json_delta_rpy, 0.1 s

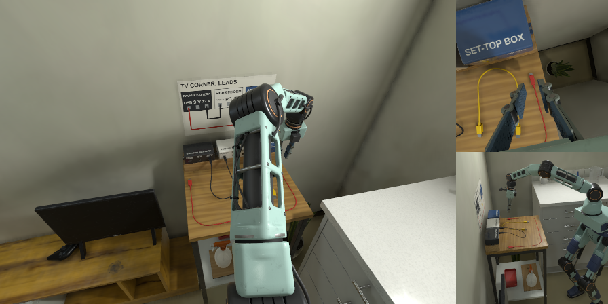R 467 -516 98, 16 -8 -98, -35 -94 1, 28. Base. Camera -8 88 698, 65 -43 -63, -55 -84 0

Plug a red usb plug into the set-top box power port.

{"arm": {"position": {"x": -0.4, "y": -0.8, "z": -9.1}}}
